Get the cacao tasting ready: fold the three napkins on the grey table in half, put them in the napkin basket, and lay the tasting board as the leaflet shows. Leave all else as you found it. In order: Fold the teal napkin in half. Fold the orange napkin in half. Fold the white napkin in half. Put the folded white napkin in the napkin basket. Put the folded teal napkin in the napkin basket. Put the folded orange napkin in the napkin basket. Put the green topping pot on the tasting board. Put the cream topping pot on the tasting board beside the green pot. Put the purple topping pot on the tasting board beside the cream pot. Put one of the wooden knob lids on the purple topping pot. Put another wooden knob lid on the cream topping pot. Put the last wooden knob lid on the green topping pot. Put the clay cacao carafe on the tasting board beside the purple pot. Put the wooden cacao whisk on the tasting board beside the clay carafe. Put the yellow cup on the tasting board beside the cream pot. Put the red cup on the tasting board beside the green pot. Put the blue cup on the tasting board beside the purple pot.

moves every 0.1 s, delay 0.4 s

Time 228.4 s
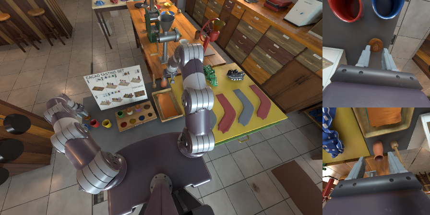C561 R515663411490594532405500470065e529562341 L346696340500600500405500470035e391605300

L501503500
L502506500500500501497
L502508500
L502510500500500500497
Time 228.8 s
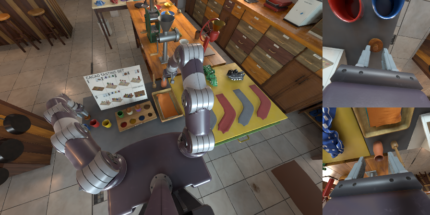C561 R515663411490594532405500470065e529562341 L346697340500600500405500470035e391605300

L502511500
L501509499
L501506499
L501502499
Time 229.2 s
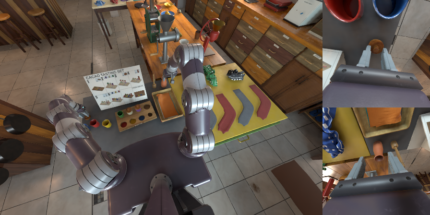C561 R515663411490594532405500470065e529562341 L346701341500600499405500470029e391609300

hold
L501499499
hold
hold
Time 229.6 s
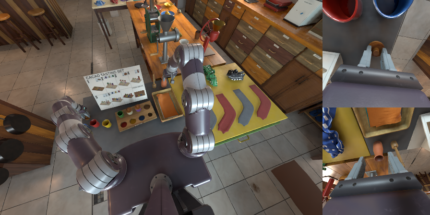C561 R515663411490594532405500470065e529562341 L347704341500600499405500470029e392613300

L501498499501500500497
hold
L501499499500500500497
L502499499
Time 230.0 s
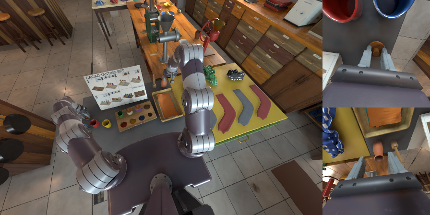C561 R515663411490594532405500470065e529562341 L346704341500600500405500470029e392613300

L502499499500500501497
hold
L501498499500500500497
hold
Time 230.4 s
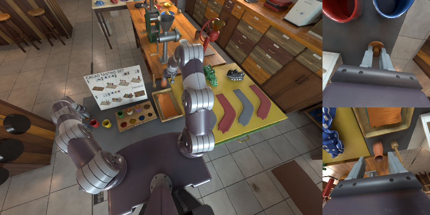C561 R515663411490594532405500470065e529562341 L346704341500600500405500470023e392613300

L501499499500500500497
hold
L501499499500500500497
hold
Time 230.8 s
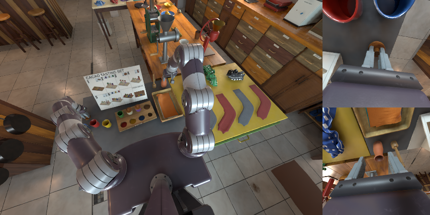C561 R515663411490594532405500470065e529562341 L346704341500600500405500470017e392613300

L501499499500500500497
L501499499500500500497
L501499499500500500497
L501499499500500500497
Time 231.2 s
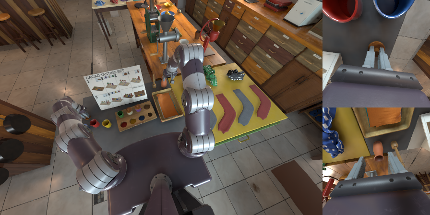C561 R515663411490594532405500470065e529562341 L346704341500600500405500470015e391613300

L501499499501500501497
L501499499501500501497
L501499499500500500500
hold
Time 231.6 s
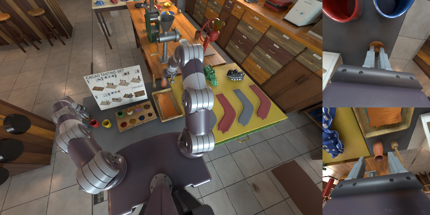C561 R515663411490594532405500470065e529562341 L346704341500600500405500470015e392614300

L501499499500500500497
L501494499500500500497
L501487499500500500497
L501477499500500500497
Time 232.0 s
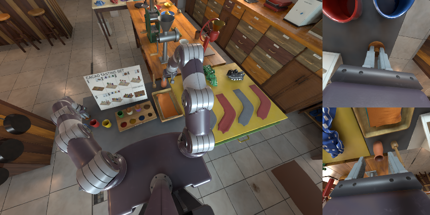C561 R515663411490594532405500470065e529562341 L346704341500600500405500470015e392613300

L502468499500500500497
L505464499500500500497
L510466499500500500497
L517472499500500500497
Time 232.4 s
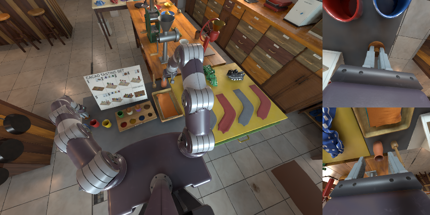C561 R515663411490594532405500470065e529562341 L346699341500600500405500470015e392608300

L526480500500500500497
L533487500500500500497
L537492501499500499497
Re500502501 L538496501499500499497e516479507
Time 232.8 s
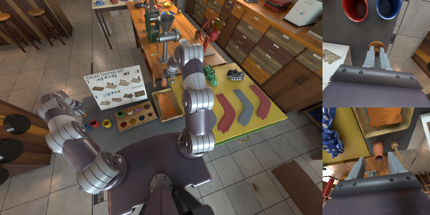C561 R515663411490594532405500470065e529562341 L350686341499600500405500470015e394593300

L538497501
L537497500500500499497
L537497500500500499497
L537497500
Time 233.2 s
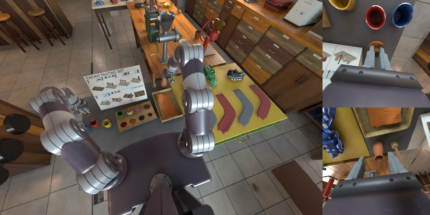C561 R515663411490594532405500470065e529562341 L366683342499600500405499470015e401581302

L537497501
L537497501500500500497
L537497501500500500497
L537497501500500499497
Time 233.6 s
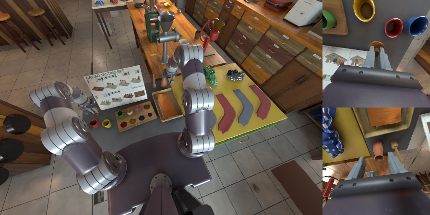C561 R515663411490594532405500470065e529562341 L380682343499600500405499470015e408574303

L537497500
L537497500
L537497501
L534498501
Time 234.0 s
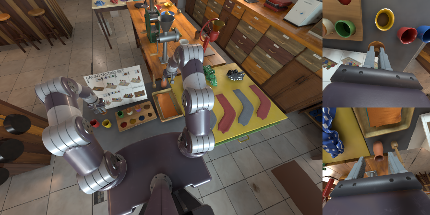C561 R515663411490594532405500470065e529562341 L395681344499600500405499470015e417569305

L530500500
L524501500
L518502500
L511502500
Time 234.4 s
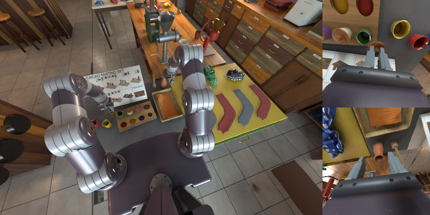C561 R515663411490594532405500470065e529562341 L410680344499600500405499470015e426566306

hold
hold
hold
L500501498
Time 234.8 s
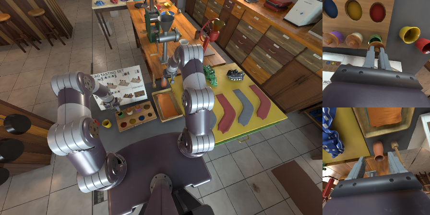C561 R515663411490594532405500470065e529562341 L418681345500600500405500470015e430566308

L500503498
L500504499
L500504499
L501505499501500500500
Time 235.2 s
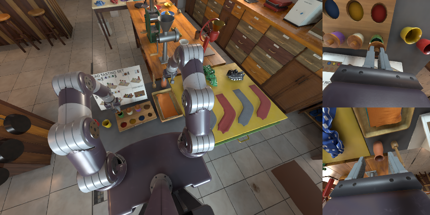C561 R515663411490594532405500470065e529562341 L418682345500600500405500470015e430566308

L501505499
L500504499
L500504499
L500505499
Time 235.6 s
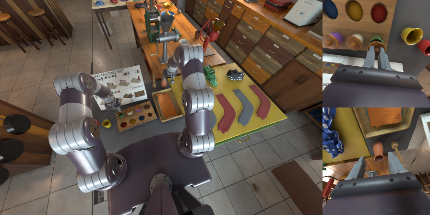C561 R515663411490594532405500470065e529562341 L418684345500600500405500470015e430568308

L500505499
L500505499
L500504499
L500504499
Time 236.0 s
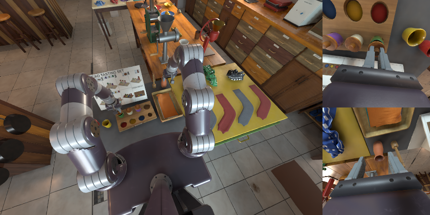C561 R515663411490594532405500470065e529562341 L418687345500600500405500470015e430570309

L500505499
L500505499
L500504499
L500504499
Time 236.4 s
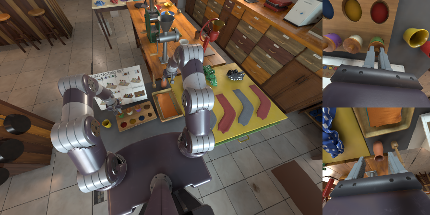C561 R515663411490594532405500470065e529562341 L418689345500600500405500470015e429571310

L501505499
L500499499
hold
hold
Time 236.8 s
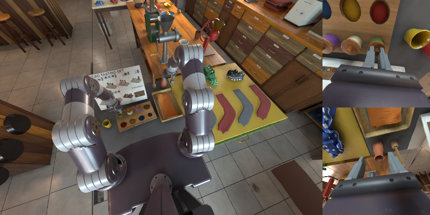C561 R515663411490594532405500470065e529562341 L418691345500600500405500470015e429573311

hold
hold
hold
L501499499500500500517
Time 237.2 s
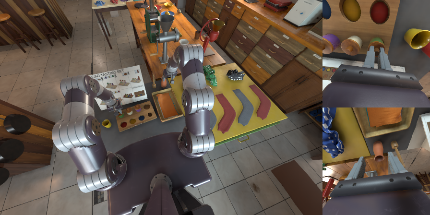C561 R515663411490594532405500470065e529562341 L418691345500600500405500470015e429573311

hold
L500499499
hold
hold
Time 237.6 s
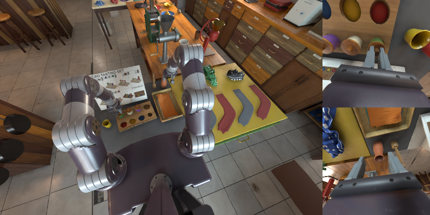C561 R515663411490594532405500470065e529562341 L419691345500600500405500470032e429573311

hold
L500495499
L500490499
L500484499
L500481498500501500500
L498481498500503500500
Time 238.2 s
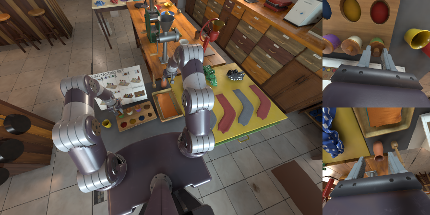C561 R515663411490594532405500470065e529562341 L419690345500600500405500470032e429572310

L496483497500505500506
L493487495499509500500
L491490493499514500503
L490495492500517500500
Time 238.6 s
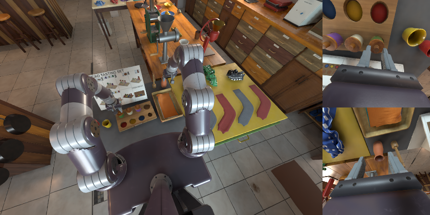C561 R515663411490594532405500470065e529562341 L418684345500600501404500471032e430567308

L490499491500517500504
L490500491500517500500
L490501491500517500504
L490501491500517500500
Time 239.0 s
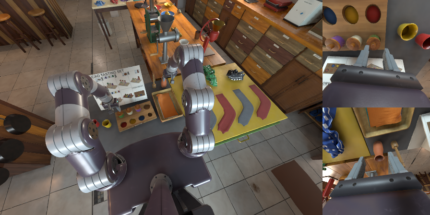C561 R515663411490594532405500470065e529562341 L415679343500600500401500487041e428564305

L490501491500517501503
L490501491500516501500
L491501491500516500504
L491501491500517500500
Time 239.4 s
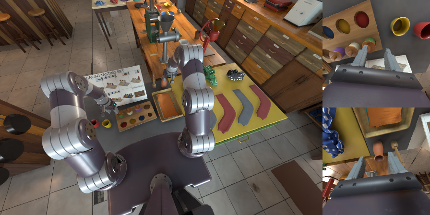C561 R515663411490594532405500470065e529562341 L411679339501600500401501515049e425563304

L490501491500517501504
L490501491500517501500
L490501491500516500503
L491501491500516500500
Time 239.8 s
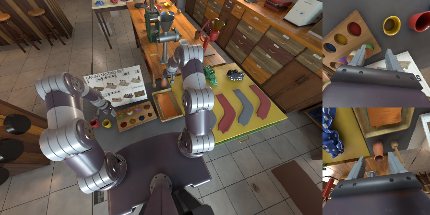C561 R515663411490594532405500470065e529562341 L407680336501600500407500536056e422563302

L491501491500517500504
L490500491500517501500
L490501491500517501503
L491501491500517500500
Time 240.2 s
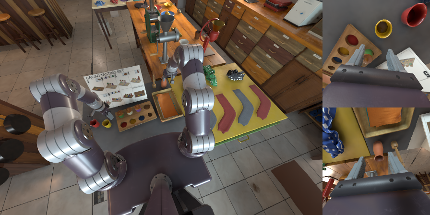C561 R515663411490594532405500470065e529562341 L403681332501600500419500558063e419564300

L491502491500516500500
L491505492500515501500
L493509493500513501500
L495511495500510500500
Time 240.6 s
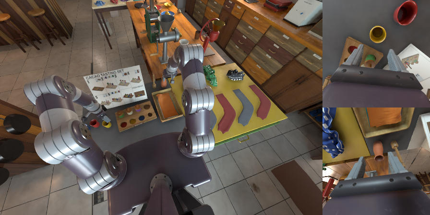C561 R515663411490594532405500470065e529562341 L399682329500600501436500577070e417564299

L496512496500508500503
L497510497500506501500
L499507497500504500500
hold
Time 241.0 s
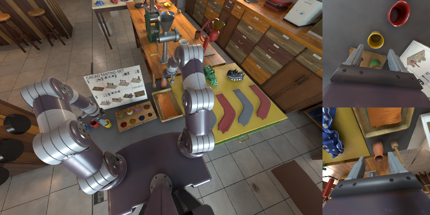C561 R515663411490594532405500470065e529562341 L395685326501600500455500589070e414566298

L500500499
hold
hold
hold
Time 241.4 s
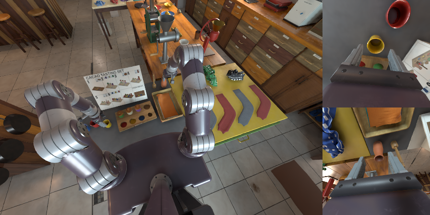C561 R515663411490594532405500470065e529562341 L394689325501600500461500592073e412569299

hold
R499501504
R497502509
R494504514
R493506517499500500503
R493506519
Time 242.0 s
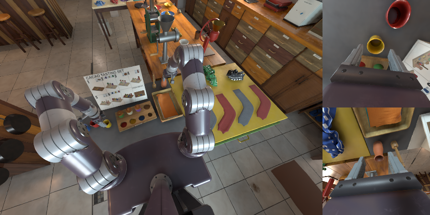C561 R515664412490594532405500470065e529563341 L394689325501600500461500592073e412569299

R493506519
R494508518
R495511515
R496512512
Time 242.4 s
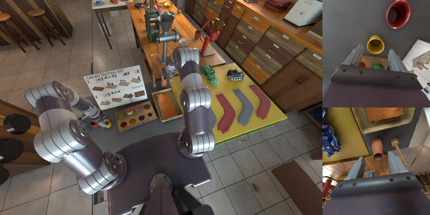C561 R512667420490595531405500470068e527570345 L394689325501600500461500592073e412569299

R497513508
R498510506
R499507503
R499503501
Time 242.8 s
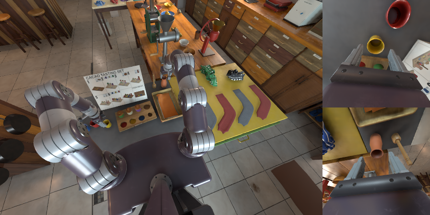C561 R509671426491595531404500470068e526579350 L394689325501600500461500592073e412569299

hold
hold
hold
hold
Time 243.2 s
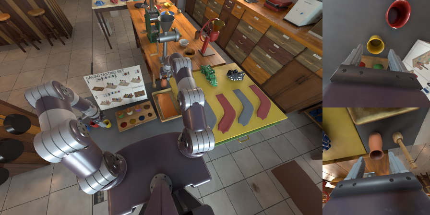C561 R509675428490595531405500470068e525584351 L394689325501600500461500592073e412569299

R501499499
R502499499
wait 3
R500503501
R499508502500499500496
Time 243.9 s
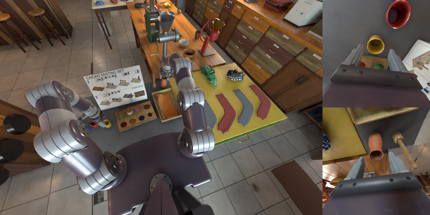C561 R509675428490594531405500470068e525584351 L394689325501600500461500592073e412569299

R498513504
R498516505499500500497
R499517505
R499516505
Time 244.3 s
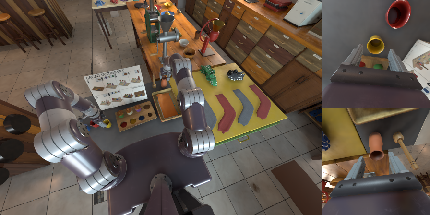C561 R509676429490595531405500470065e525586352 L394689325501600500461500592073e412569299

R499513503
R499508502
hold
R500500499501500500497
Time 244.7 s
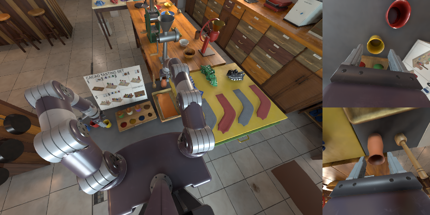C561 R508685431490595530405500470062e525596353 L394689325501600500461500592073e412569299

hold
hold
hold
hold
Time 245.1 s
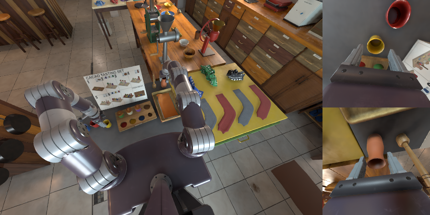C561 R507686432490595531405500470059e524599354 L394689325501600500461500592073e412569299

R501499498500500500495
hold
R501499499500500500495
hold
R500499499500500500495
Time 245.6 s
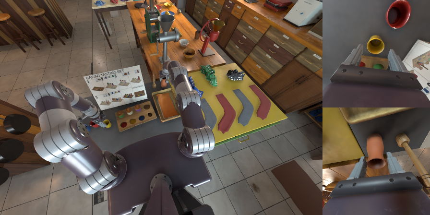C561 R507686432490595531405500470054e524599354 L394689325501600500461500592073e412569299

hold
R500499499500500500495
hold
hold
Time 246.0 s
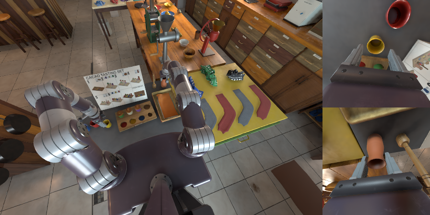C561 R507686432491595530405500470049e524599354 L394689325501600500461500592073e412569299

R501492498
R501485498501500501500
R501477496
R502473493
R503473488
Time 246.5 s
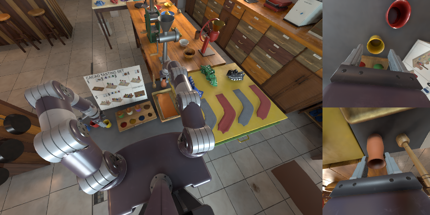C561 R507686432491595530405500470049e524598354 L394689325501600500461500592073e412569299

R503477484
R501483479
R498489475
R496494472
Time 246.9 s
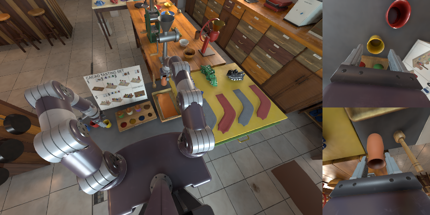C561 R508676429490594531405500470049e525587352 L394689325501600500461500592073e412569299

R495496471499500500500
R495497471
R494498471
R493499471
